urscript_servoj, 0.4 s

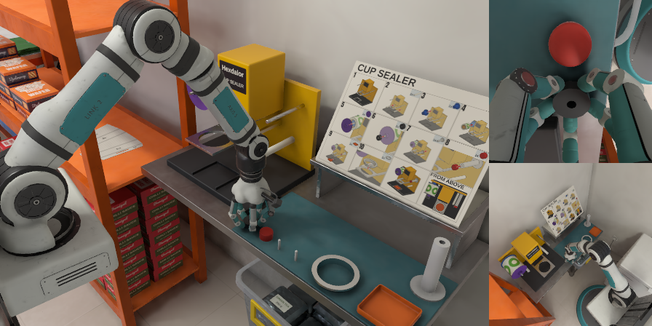R joints -1 43 105 0 32 -131, 578 13 826, 0 0 -100, -66 75 0, 36, tips 0 -25 146, 25 -8 146, 16 21 147, -16 21 146, -23 -8 146. Torso joints 704. Base. Camera 6 -747 1619, 50 68 -53, 81 -59 0
servoj([-0.0225, 0.7534, 1.8338, 0.0037, 0.5508, -2.2778])
rq_move(197)
set_thumb([0.000, -0.025, 0.146])
set_index([0.025, -0.008, 0.146])
set_middle([0.016, 0.021, 0.147])
set_ring([-0.016, 0.021, 0.146])
set_little([-0.023, -0.008, 0.146])
set_torso([0.704])
set_base([0.000, 0.000, 0.0000])

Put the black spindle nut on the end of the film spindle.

servoj([-0.0224, 0.7446, 1.8360, 0.0037, 0.5571, -2.2778])
rq_move(222)
set_thumb([0.000, -0.005, 0.136])
set_index([-0.002, 0.001, 0.130])
set_middle([-0.002, -0.003, 0.130])
set_ring([0.001, -0.002, 0.130])
set_little([0.003, 0.001, 0.130])
set_base([0.000, 0.000, -0.0002])
